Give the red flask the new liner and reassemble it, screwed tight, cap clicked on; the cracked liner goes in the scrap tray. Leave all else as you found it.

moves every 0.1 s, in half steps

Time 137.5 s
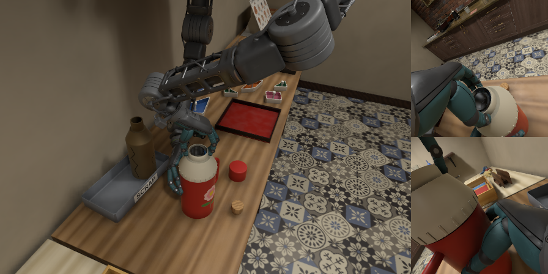C538 R490673411561549438429500430096t515486622i521603625m504600626r488596623e496584513 L499636407500600501401501484054t515487624i524419625m506419625r490456556e544542382

Lt501486499m500507499
Lt501487499i499507500
Lt500491499i500505499m500505499
L499502502498496501500t500497500i500501500m500501500
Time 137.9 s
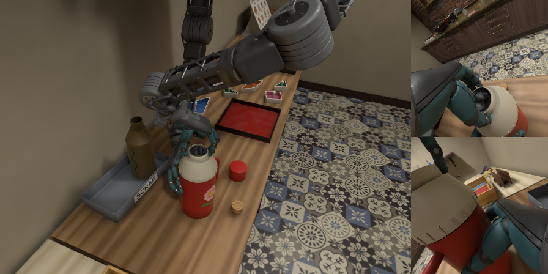C538 R490673411561549438429500430096t515486622i521603625m504600626r488596623e496584513 L499636407500600500401500485054t515488624i524419625m506419625r490456556e544542382

L499502502498494501500t500501500i500499500m500499500
Lt500503500i500497500m500497500
Lt501506500i500495500m500495500
Lt501507500i500493500m500492501r500502504
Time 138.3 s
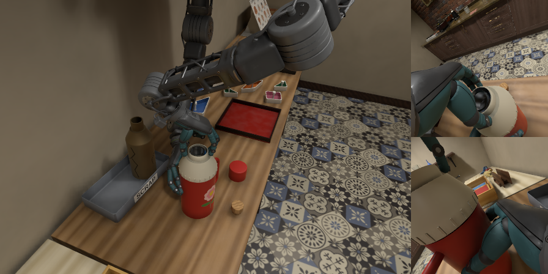C538 R490673411561549438429500430096t515486622i521603625m504600626r488596623e496584513 L499636407500600500402500482063t515492625i524414626m506415625r490457556e544542382

L501502502500494500500i500496500m500492501r500501505e499498498
L501502502500470500500t500502500m500493501r500501505e510500493
L501500502501444502500m500499500r500501505
L500500500501416502500m500502500r500501505
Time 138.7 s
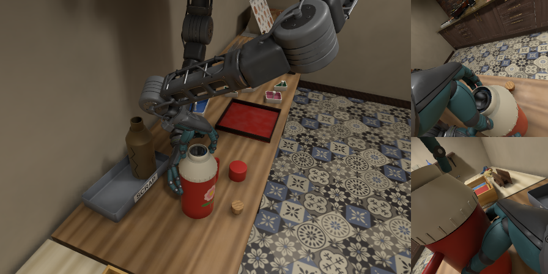C538 R491673411561549438429500430096t515486622i521603625m504600626r488596623e496584514 L499636408500600500410500456071t515496625i524411626m506409626r490459563e547543381

Ri499467504r500494501 L502502499501396502500r500501504e565514472
L502500499502388501500m500502500
L502500499502388501500r500501501
L502500499502388501500e596506471
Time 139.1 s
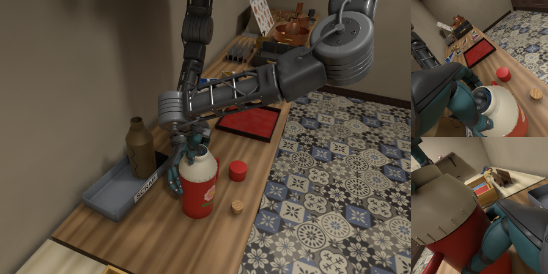C538 R491673411561549438429500430096t515486622i521603625m504600626r488596623e496584514 L499637408500600500469500405070t515496625i524411626m506411626r490460566e562546375

L502500499501386502500
L500500500501386502500
L502500501501390502500e593492484
L500498500501402504500
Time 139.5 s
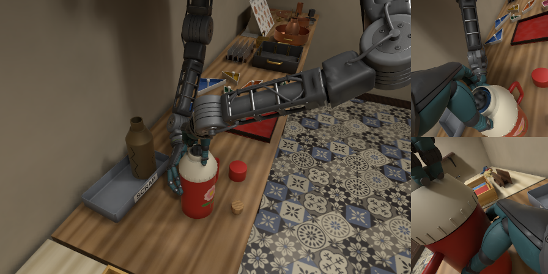C538 R490673411561549438429500430096t515486622i521603625m504600626r488596623e496584513 L499636407501600499547499412069t515496625i524411626m506411626r490460566e582545370

L502500499501416504500
L501500504501424502500e558510509
L501500504502428501500e558526521
L501500504502430501500
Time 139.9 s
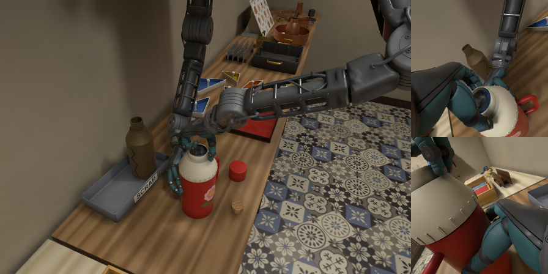C538 R490673411561549438429500430096t515486622i521603625m504600626r488596623e496584513 L499636407501600500583499444069t515496625i524411626m506411626r490460566e595547371

L501500502501430502500
L499500504500426500500
L501502502500420500500
L500500500498414501500
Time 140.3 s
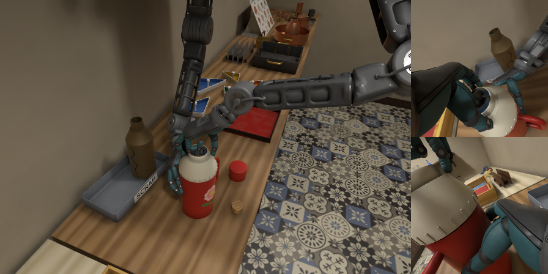C538 R490673411561549438429500430096t515486622i521603625m504600626r488596623e496584513 L499636408501600501600499494069t515496625i524411626m506411626r490460566e604557381

L500500500498402501500
L498500501499390502500
L498502501499386502500e480580607
L498500501500386500500
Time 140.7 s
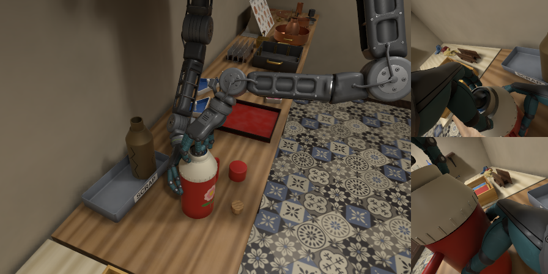C538 R491673411561549438429500430096t515486622i521603625m504600626r488596623e496584513 L499636407499600500570500572069t515496625i524411626m506411626r490460566e606573401

L498498501500386500500
L501500504499390498500e425550602
L501500504499404498500
L499500502499428498500
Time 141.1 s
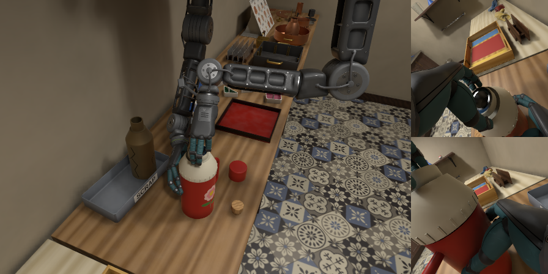C538 R490673411561549438429500430096t515486622i521603625m504600626r488596623e496584513 L500636407499600500503500600069t515496625i524411626m506411626r490460566e593583421

L499500504499462498500
hold
hold
hold
L499500502500500500500
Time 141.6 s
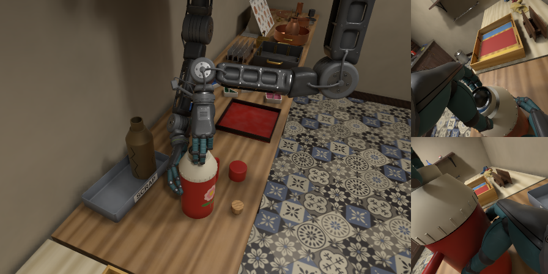C538 R490673411561549438429500430096t515486622i521603625m504600626r488596623e496584513 L500636407500600500493500600069t515496625i524411626m506411626r490460566e589584426

Lt500498500i500502500m500502500
L500500500t500496500i500504500m500505500
Ri500466504r500495500 L501500496t500496500i500504500
Lt500496500i500504500m500505500
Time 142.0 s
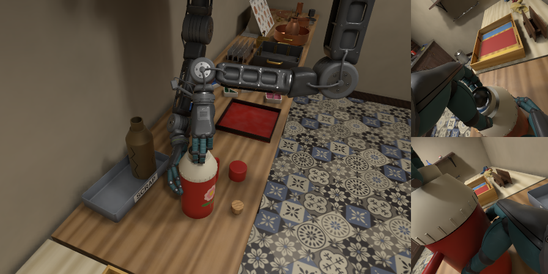C538 R490673411561549438429500430096t515486622i521603625m504600626r488596623e496584513 L499636407500600500493500600063t515493625i524415626m506415626r490460566e589584426

L501500498t500496500i500505500m500505500
L502502499500520500500t500496500m500505500
L502502501500550500500t500496500i500505500m500506500
L502502501499578498500t500498500i500501500m500502499e561476429
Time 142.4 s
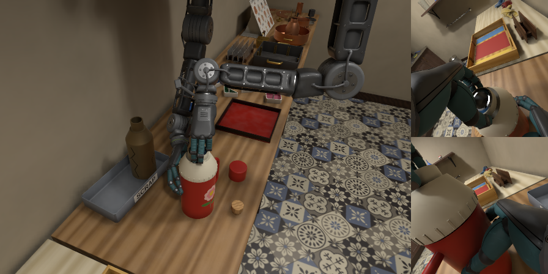C538 R490673411561549438429500430096t515486622i521603625m504600626r488596623e496584513 L500636406500600500509500600056t516490625i524419626m506419626r490460566e593583422

L501504502499598498500t501477497i499511499m500511497r500500498
L502504499502608499500t502459489i498520496m500520494r500500497
L502502501502610499500t503450483i498525494m500524492r500500497e556436395
L502502499500610500500t503452483i498525494r500500497
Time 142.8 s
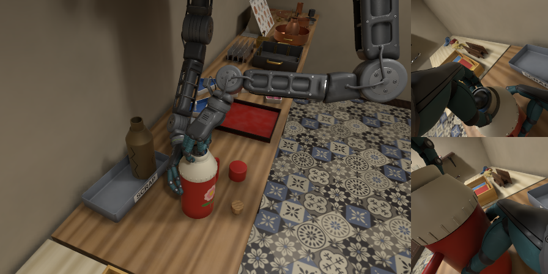C538 R490673411561548438429500430096t515486622i521603625m504600626r488596623e496584513 L499636407500600500574500567052t516487624i524420625m506420625r490460563e605573402

L502502499500610500500t504450481i497528493m500527491r500500497
L502502499502604499500r500500497
L502502499501596498500r500500497
L501502498501588498500
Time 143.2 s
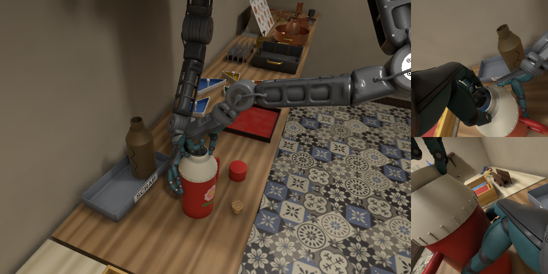C538 R491673411561548438429500430096t515486622i521603625m504600626r488596623e496584513 L499636407500600499600500498051t515486625i524420625m506420625r490460559e606558383

L501502498502578499500r500499498e448432431
L501502498500570500500
L501502496499568498500
L499504496499570498500r500499499
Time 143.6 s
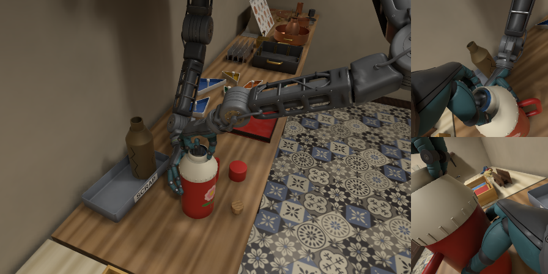C538 R491673411561548438429500430096t515486622i521603625m504600626r488596623e496584513 L500636407500600500585500447051t515486625i524420625m506420625r490459558e595546371

L499504496499574498500e444482484
L499502498498578499500
L499502498498590499500r499499499
L499504498497602497500
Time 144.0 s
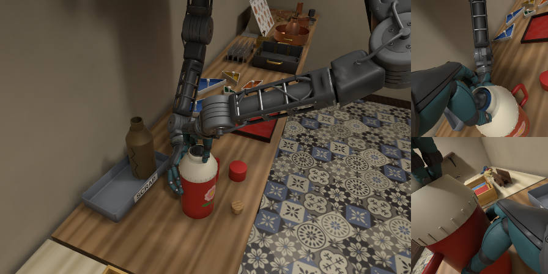C538 R491673410561549438429500430096t515486622i521603625m504600626r488596623e496584513 L500636407499600500543501410051t516486625i524420625m506420625r490458557e584545370

L498504499497610497500
L499502498498610499500e398500520
L499502498498596499500
L499502498495580497500
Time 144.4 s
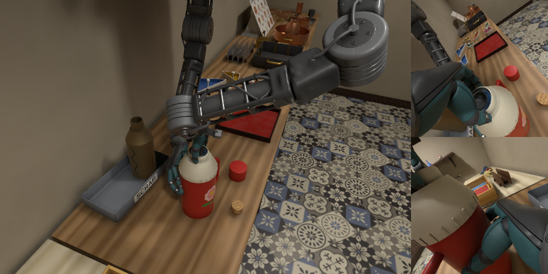C538 R491673410561548438429500430096t515486622i521603625m504600626r488596623e496584513 L499637407499600501470501405051t516486625i524420625m506420625r489457556e565545374

L500502500496558499500
L499502498498542499500
L499502498498534499500
L498502501496532501500
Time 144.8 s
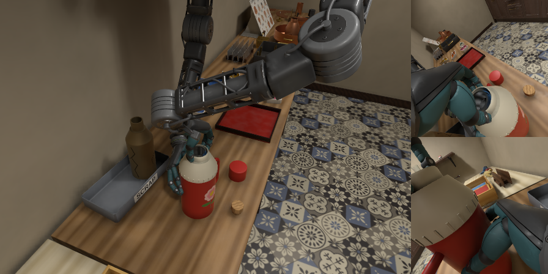C538 R491673410561548438429500430096t515486622i521603625m504600626r488596623e496584513 L499637407500600501439501421051t516486625i524420625m506420625r489457556e557545377

L500502500496530501500e474492505
L499502498498530501500
L498502499498532501500
R501500502 L499502498498532501500
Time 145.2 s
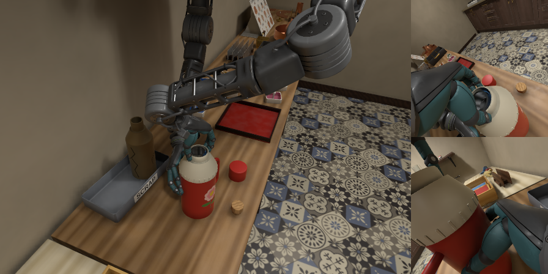C538 R491673410561549438429500430096t515486622i521603625m504600626r488596623e496584513 L499637407500600501423501436051t516486625i524420625m506420625r489457556e552544378

L499502498498532501500
L499502498498532501500
L499502498496532501500
L500502500496532501500t502451481
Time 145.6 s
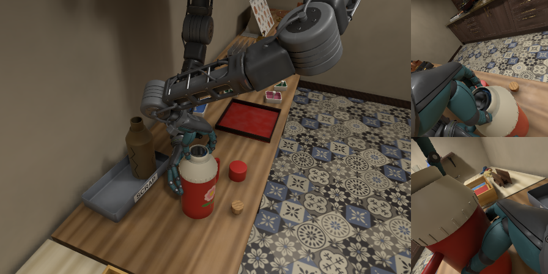C538 R491673410561549438428500430096t516486622i521603625m504600626r488596623e496584513 L499637407501600501411501455051t517486625i523420625m506420625r489457556e548544380

L499502498498532501500
L498502499498530501500
L499502498498524501500
L499502498499518502500t499451481m500526492
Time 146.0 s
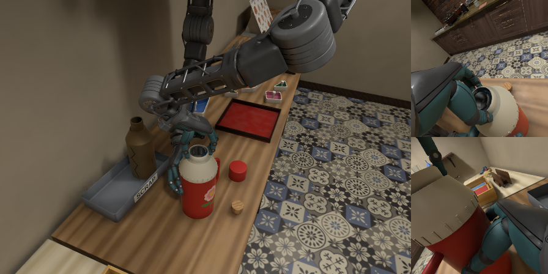C538 R491673410561549437428500430096t516486622i521603625m504600626r488596623e497584513 L499637408501600500404501473051t519486625i523420625m506421625r489457556e545543382

L499502496499514502500e492492500
L498502499498512501500
L498502499498512501500
L499502498499512502500t497451481
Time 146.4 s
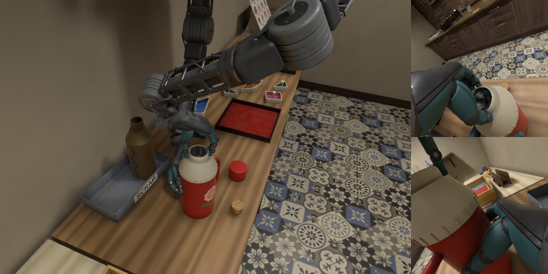C538 R491673410561549437428500431096t516486622i521603625m504600626r488596623e497584513 L499637407501600500402501481051t519486625i523420625m505421625r489457556e544542382

L499502498
hold
hold
L500500500500500500500t495451481i499528493
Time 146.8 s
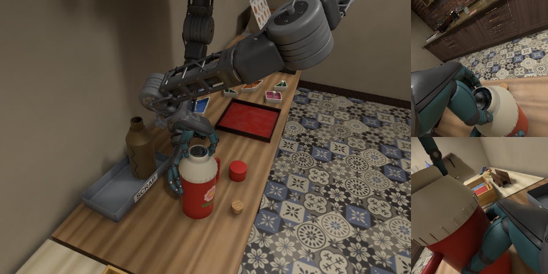C538 R491673410560549437428500431096t516486622i521603625m504600626r488596623e497584513 L499637407501600500402501483051t519486625i522420625m504421625r489457556e544542382

hold
hold
hold
L500500500500500500500
Lt495450481i499528494
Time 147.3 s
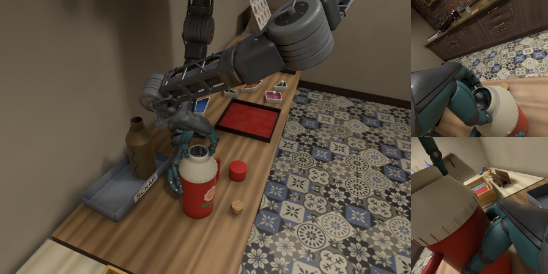C538 R491673410560549437428500431096t516486622i521603625m504600626r488596623e497584513 L500637407501600501402501481051t517487625i523420625m505421625r489457556e544542382

hold
hold
Lt498464490i499520496m501519495
Ri499465503r501494501 L498502499499504502500t498489499i500506499m501506499
Lt500501500i500499500m500499500
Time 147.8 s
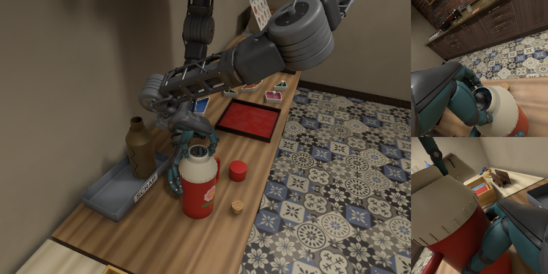C538 R491673410560549437428500431096t516486622i521603625m504600626r488596623e497584513 L499637407501600500402501480053t518488625i524419625m505421625r489457556e544542382

Lt499503500i500497500m500497500
Lt499505499i500495500m500495500
L499502498498498501500t498513499i500487500m501486500r500502505
L500502500498476501500t498508500i500489500m502485500r501501505
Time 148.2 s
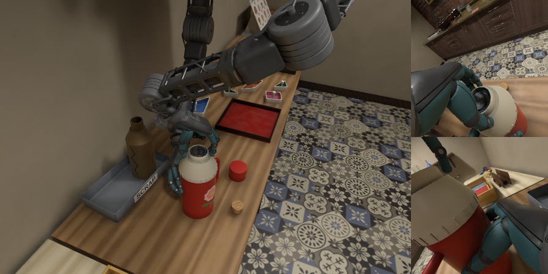C538 R491673410561549437428500430096t516486622i521603625m504600626r488596623e497584513 L499637407500600500402500478072t517497624i524409626m505411625r489459559e544542382

L502502501501448502500t498503500i500497500m503486500r501501505
L502502501501420502500t499497500i500504500m501501500r500501505
L500500500501400502500m500507500r500501505e559510473
L500500500502392501500
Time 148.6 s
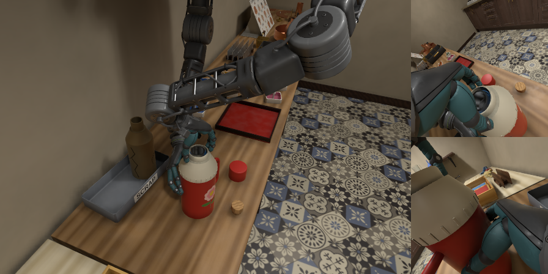C538 R491673411561549438429500430096t516486622i521603625m504600626r488596623e496584513 L499637407500600499432499426071t515496624i524411626m506409625r490460565e553545378

L500500500502390501500
L502500501502390501500e595506469
L500500500501388502500
L499500498501388502500
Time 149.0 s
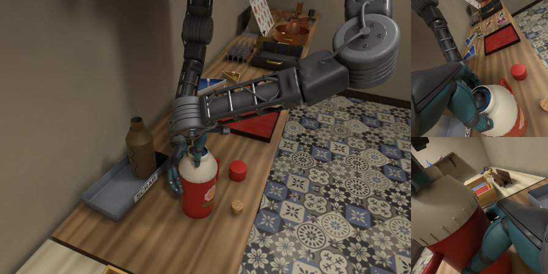C538 R491673411561549438429500430096t515486622i521602625m504600626r488596623e496584514 L499637407501600499507499400070t515496624i524411626m506411625r490460566e571546372

L502500501501392504500e595492484
L502498501501402504500
L501500502501414502500i499501500
L501500504501420502500e557502503
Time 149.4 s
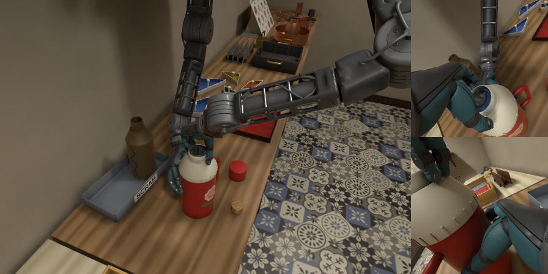C538 R491673411561549438429500430096t515486622i521602625m504600626r488596623e496584513 L499637407501600499568499427070t515496624i524411625m506411625r490460566e588544370

Rr500495500 L501500504501424502500e564526520
L502500506502426501500e572552542
L499500504502426501500
L500502500501426502500e555558557
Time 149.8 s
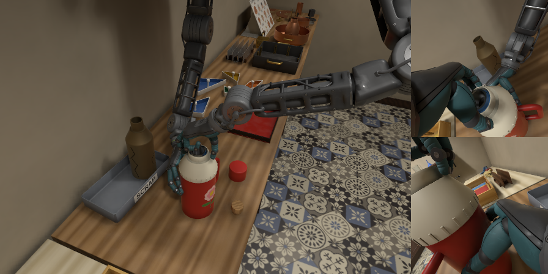C538 R491673411561549438429500430096t515486622i521603625m504600626r488596622e496584513 L500637407501600501596500472070t515496624i523411625m506411625r490460566e601552376

L499500498499436502500
L500500500498462501500
hold
L499500498500498500500
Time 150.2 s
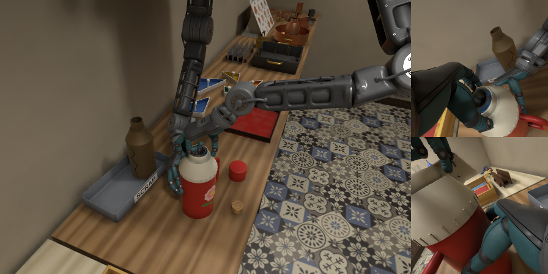C538 R491673411561549438429500430096t515486622i521603625m504600626r488596622e496584514 L499637407500600500600500496070t515496624i523411625m506411625r490460566e606559384

L501502502
Lt500494500i500504500m500505500
L498498501
L498496499t500494500i501504500m500505500
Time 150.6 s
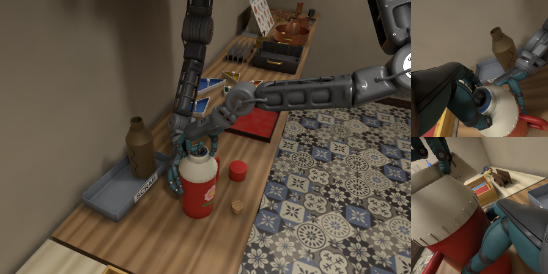C538 R491673411561549438429500430096t515486622i521603625m504600626r488596622e496584514 L499636407500600500600500496061t515491624i523415625m506415625r490460566e606559384

L498496499t500495500i501505500m500505500
L498498501500504500500t500495500m500505500
L498500501500516500500t500501500i500505500m500505500
L498500501500526500500i500505500m500505500
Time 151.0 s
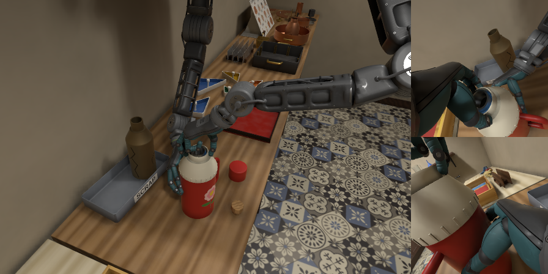C538 R491673411561549438429500430096t515486622i521603625m504600626r488596622e496584514 L499636407500600500599500488056t516491624i524419626m506420625r490460566e606558382

L499500498500530500500t499497500i500501500m500501500
L502500499500532500500t500475497i499509499m500508498r500500498
L502500499500532500500t502456489i498518497m500517495r500500497
L500500500500532500500t503449482i498526494m500523492
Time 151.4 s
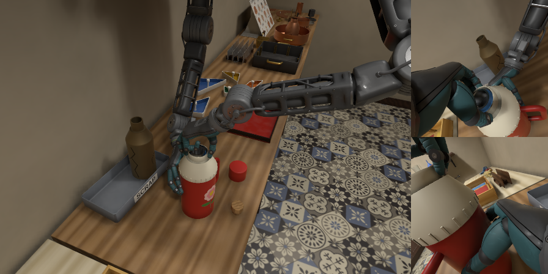C538 R491673411561549438429500430096t515486622i521603625m504600626r488596622e496584514 L499636406500600500594500467052t519487624i523419626m505421625r490460564e602553377

L499500502500532500500i498527494r500500497
L499500502500530500500t499450482i498529493m500524492r500500497
Rm501479500r500494501 L501500504500522500500t495450481
L502500506500516500500r500500497
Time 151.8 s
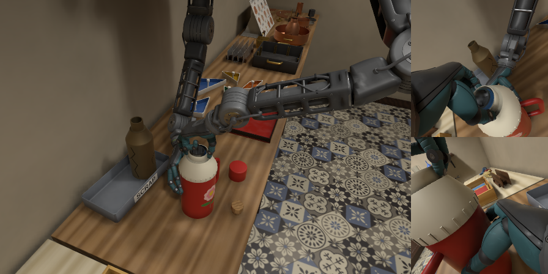C538 R491673411560549437428500431096t516486622i521602625m504600626r488596623e497584514 L499636406499600500588500452050t525486624i522419625m504424625r490460560e598550374

R500500500500500500500 L500500500500498500500t491450481m501521493
hold
Lt490450481r500499498
hold
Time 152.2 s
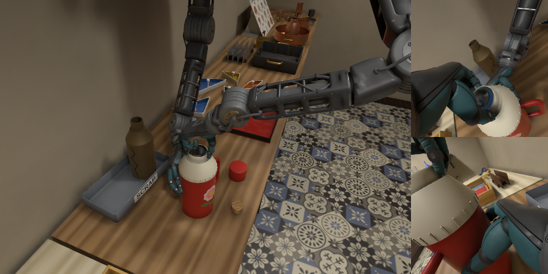C538 R491673411560549436427500432096t516486622i521602625m504600626r488596623e498584514 L499636406500600500589500455050t523486624i522419625m504423625r490459558e598550374

Lt490450481i500529493m502522492
Lt492462489i500521496m501516495
L500500500500500500500t497489499i500506500m500505499
L500500500500496500500t500501500i498499500m499499500r500500501
Lt500503500i499497500m500497500
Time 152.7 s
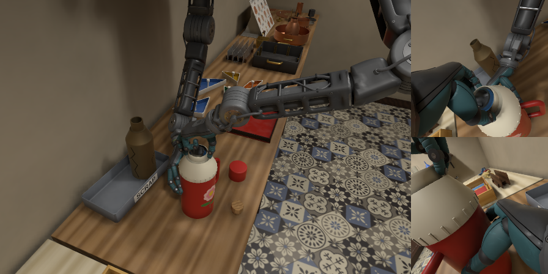C538 R491673411560549436427500431096t515486622i521602625m504600626r488596623e497584514 L499636406500600500590500457054t524489625i522417626m504421625r490459557e599551374

Lt499505500i500495500m500495500
Lt495516499i501483500m501483500r500501504
Lt494513499i501487500m502486500r500501506
Lt494506500i501496499m502492500r500501506
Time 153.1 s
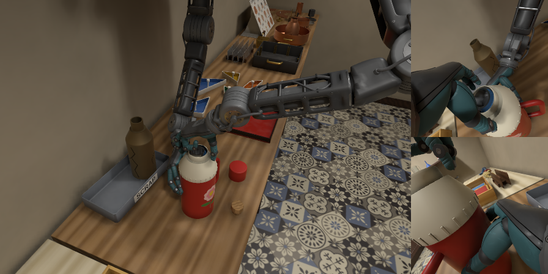C538 R491673411560549437428500431096t515486622i521602625m504600626r488596623e497584514 L499636406500600500590500457082t519502624i523403626m505407625r490460562e599550374

L501494502t496499500i501504499r500500504
L501474502
L508456506500504500500t499498500r500500501
L528458519500514500500t499499500r500500501
